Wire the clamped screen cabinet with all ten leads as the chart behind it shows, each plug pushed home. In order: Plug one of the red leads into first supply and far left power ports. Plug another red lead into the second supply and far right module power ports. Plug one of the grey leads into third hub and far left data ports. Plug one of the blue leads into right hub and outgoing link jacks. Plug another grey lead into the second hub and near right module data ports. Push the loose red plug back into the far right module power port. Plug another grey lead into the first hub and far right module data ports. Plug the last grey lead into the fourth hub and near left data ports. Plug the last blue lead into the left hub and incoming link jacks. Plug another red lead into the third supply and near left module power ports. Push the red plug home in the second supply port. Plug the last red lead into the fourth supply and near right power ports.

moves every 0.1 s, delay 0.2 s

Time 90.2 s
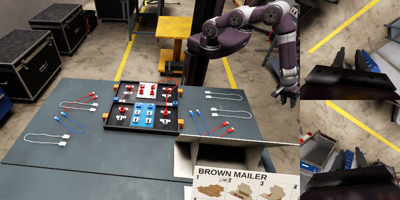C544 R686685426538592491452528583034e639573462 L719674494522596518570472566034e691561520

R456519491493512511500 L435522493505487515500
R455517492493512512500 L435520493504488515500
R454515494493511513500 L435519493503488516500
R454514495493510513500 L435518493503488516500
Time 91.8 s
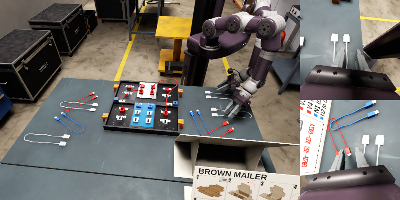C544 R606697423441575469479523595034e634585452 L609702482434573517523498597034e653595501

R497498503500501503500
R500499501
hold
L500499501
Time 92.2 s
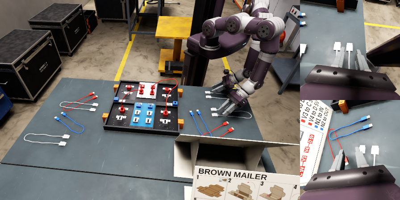C544 R603696425436571471480521596034e634586452 L605702482431571514520500598034e652597501

hold
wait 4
R502499502 L502499501
L502499502
hold
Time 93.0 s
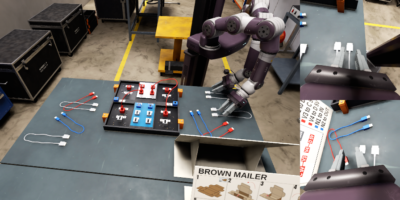C544 R603696425436571471480522596034e635586452 L605702482431571514520500598034e652597501

hold
hold
L498500501500499500500
L496500502500497500500
L495501502500497500500
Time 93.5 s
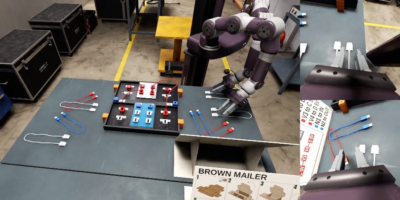C544 R603696425436571471480522596034e635586452 L606702482431571514520500598034e652597501

L495501502499497500500
L495501502499497500500
L495500502500497500500
L495500502500497500500
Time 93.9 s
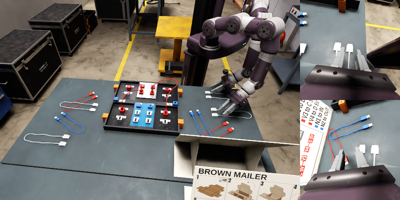C544 R603696425436571471480522596034e635586452 L604703482430571511515500599034e650597502

L495501502500497501500
L495501502500497501500
L495501502
L497502501499499500500
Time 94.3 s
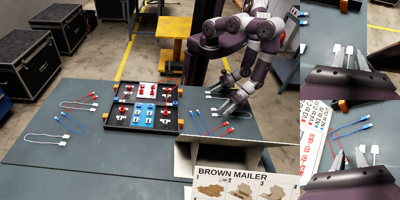C544 R603696425436571471480522596034e635586452 L601703483430571508511500599034e649597503

L499504501
L500505501
L500505501
L500504502
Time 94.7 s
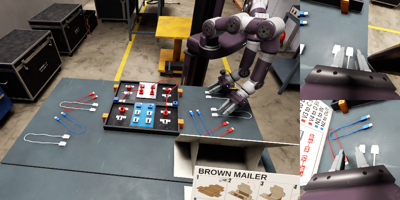C544 R603696425436571471480522596034e635586452 L600705483430571506509500600034e648599503

L500503502
L501503501
L501503501
L500503501
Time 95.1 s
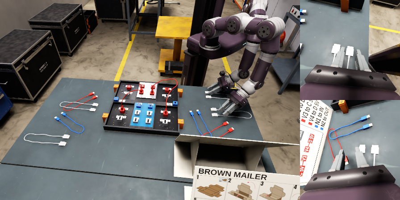C544 R603696425436571471480522596034e635586452 L600707483429571506509500600034e648601502

L500504501
L500499501500500500497
hold
hold
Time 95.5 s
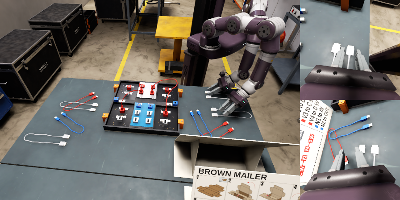C544 R603696425436571471480522596034e635586452 L600708483429570507510500600034e648601502

hold
hold
hold
L500499502500500500469
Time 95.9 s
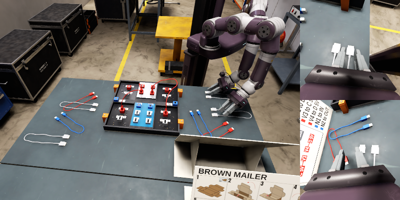C544 R603696425436571471480522596034e635586452 L600708483429570507510500600031e648601502

hold
hold
hold
hold
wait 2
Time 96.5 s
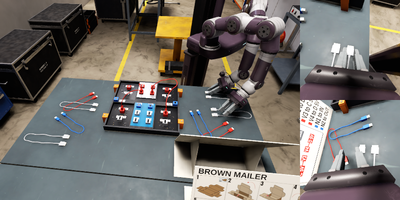C544 R603696425436571471480522596034e635586452 L600708483429571507510500600023e648601502

hold
L501493501
R500499503500500500516 L503487502
R500502514502501501500 L512490508
R500505527504503503500 L523497517501500500500
R500507541505504505500 L534499525502500500500
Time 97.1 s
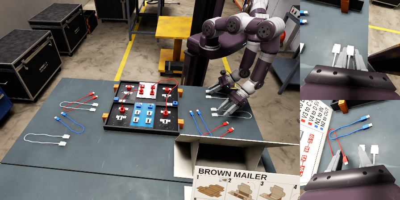C544 R603696427435571472481520596050e636586452 L602704484430571506509500600023e650597503

R501508551507504506500 L540499532502501500500
R500508557507503507500 L542498538501502501500
R499507558507503508500 L540498540501502501500
R497505559507502508500 L538497541
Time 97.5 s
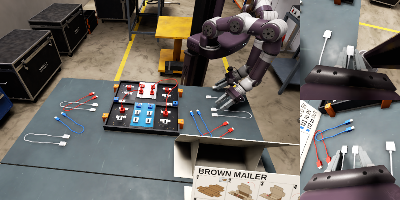C544 R603700447428567481484511598050e645591458 L618704496429570508510499599023e661595504

R495503555506502508500 L534496539501500500500
R494502543504501507500 L526497532
R495501529502501505500 L517498523500500500500
R497500515 L508499513500500500500
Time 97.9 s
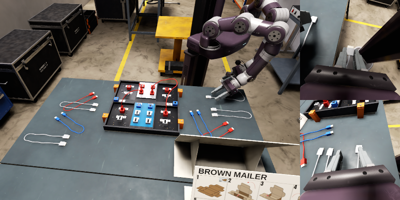C544 R601701469420559487485502599050e657599470 L632702512428569508510498599023e675593507

hold
R499500501501500500500
hold
hold
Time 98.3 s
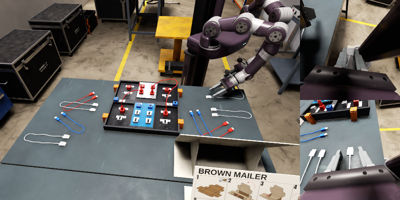C544 R601701472419557488485500599050e659600473 L634702515428569508510498599023e677592508

hold
R500499500
hold
L499500500
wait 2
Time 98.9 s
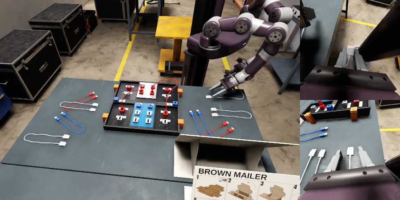C544 R601701472419557488485500599050e659600473 L634702515428569508510498599023e677593508

hold
R499500501500502500500
R497501501500504500500
R495501500500506500500
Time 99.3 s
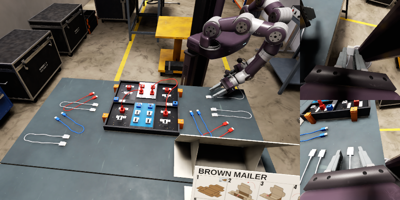C544 R601701472419557489486500599050e659600472 L634702515428569508510498599023e677593508

R494501500500507500500
R494502500500507500500
R495502500500507499500
R495502500500507499500
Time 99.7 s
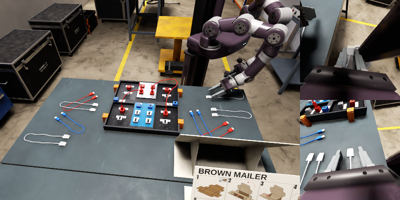C544 R598702472418557497496500600050e655601467 L634702515428569508510498599023e677593508

R496502500500505500500
R498503501
R500504501
R500505501
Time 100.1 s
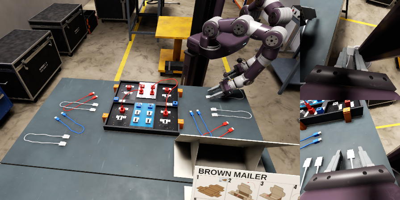C544 R597704471418557503503500600050e653602464 L634702515428569508510498599023e677593508

R500505501
R500504501
R500503501
R500503501
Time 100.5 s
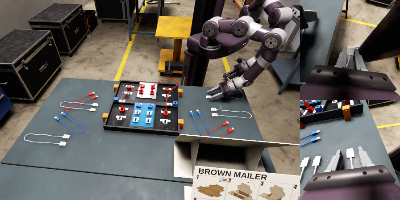C544 R597706472418557503503500600050e653604464 L634702515428569508510498599023e677593508

R500499501
hold
hold
hold
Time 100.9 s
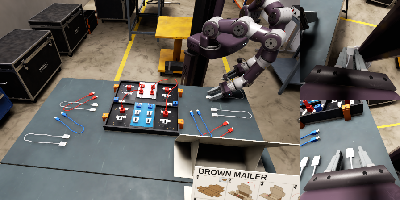C544 R597706472418557503503500600050e653604464 L634702515428569508510498599023e677593508

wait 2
R500499501500500500460
R500499501499500500460
R500499500499500500460
R499500501500500500490
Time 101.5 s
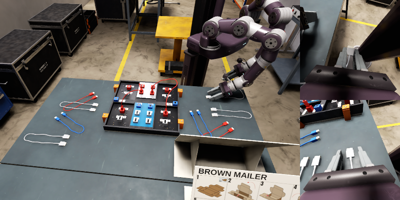C544 R597706472418557502503500600023e653604464 L634702515428569508510498599023e677593508

R499500501500500500490
R499500501500500500490
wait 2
R499492501
R501485500499501499500 L500498500
R512483494497502493500 L503491494498502499500
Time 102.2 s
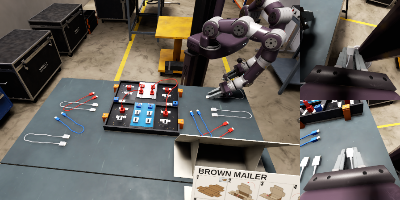C544 R597706472418557502503500600023e653603464 L634702515428569508510498599023e677593508

R524485487494504486500 L507482487496505499500
R535481480491506478500 L512473481495507498500
R543476476489507473500 L515467477494508497500
R546471475489507471500 L517465476493509495500
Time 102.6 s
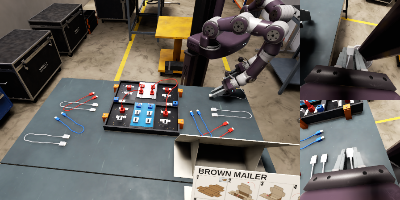C544 R604699468428569502507506600023e649587464 L636697511429570509514502599023e678585509

R546467475489506471500 L519465477492509494500
R545464475489505471500 L521466477492509492500
R544463475490504471500 L523467478492509490500
R544461475490503471500 L526469479491509488500
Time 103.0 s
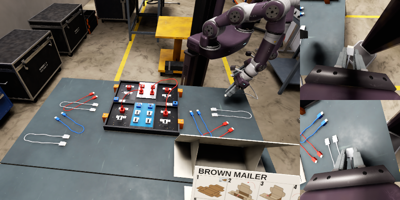C544 R624687457462592493521516596023e636562470 L644683500436576509527511596023e679569514

R543460476491502471500 L529473480491509485500
R544461476492499472500 L536479479491510481500
R545464475492496473500 L542485476490512477500
R543470475493493475500 L544492470487513474500
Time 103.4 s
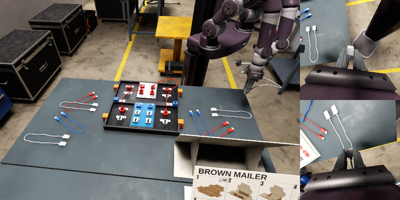C544 R643670446503598481533518593023e624548478 L656670490453588506542517589023e678557521

R540476476495491478500 L543496466486513473500
R533480479496490483500 L534497468487511478500
R524483484497492487500 L524496472488509483500
R513490492498495492500 L513497484492506490500
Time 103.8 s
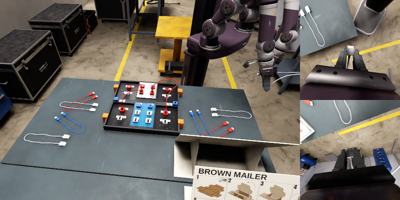C544 R660659436537590475528515595023e620546477 L674667477485599495563513576023e676554523

R504496498
hold
hold
L500500501
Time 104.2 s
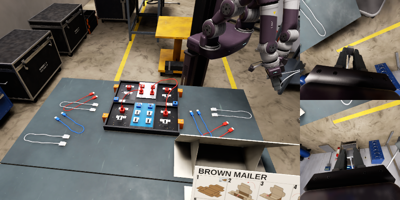C544 R665655432547585476524515596023e619546476 L679666471496599487570512571023e675554523

hold
R500500501
hold
hold
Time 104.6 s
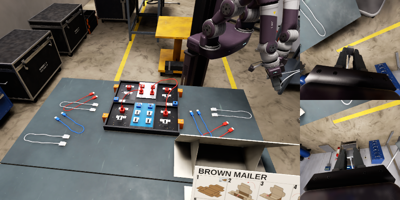C544 R665656432546585476524515596023e619546476 L679667471496599487570512571023e675554523

hold
B500497497
B499490486
B498479472
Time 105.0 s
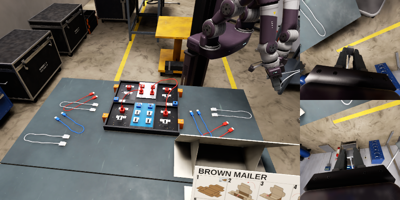C544 R665656432546585475524515596023e619546475 L679667471496599487570512570023e675554522

R496500499 B497467458
B496457446
B494450436
B493446429
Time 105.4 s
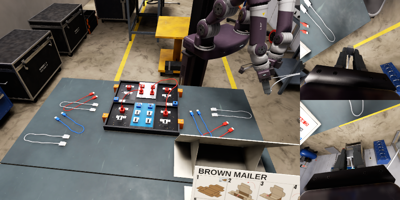C544 R640656421543585470535515592023e598546469 L658667458494599487578512562023e659554509

B493444426
B493444427
B493446430
B494451437
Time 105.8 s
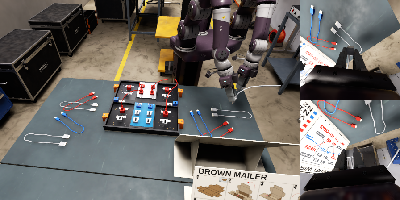C544 R589656409536585462554515583023e560546465 L615667441492599489589512544023e628554491

B496459447
B497468459
B498479472
B499490487
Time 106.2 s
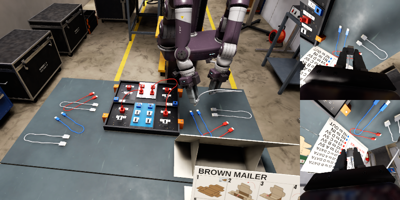C544 R549656407530585457567514573023e531546467 L580667435491599490595512529023e602554482

hold
hold
hold
hold
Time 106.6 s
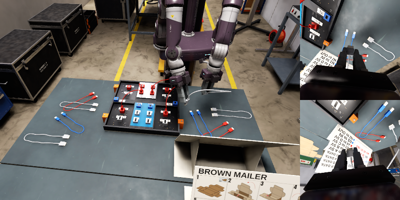C544 R545656407528585456568515572023e526546468 L576667434490599490596512527023e598554481

hold
hold
hold
hold
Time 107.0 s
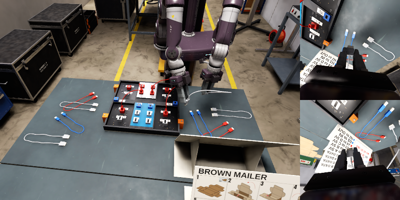C544 R544656407528585456568515572023e526546468 L576667434490599490596512527023e598554481

hold
hold
R501492498497497497500 L498497488493505498500
R502485493495494495500 L494494474486511496500
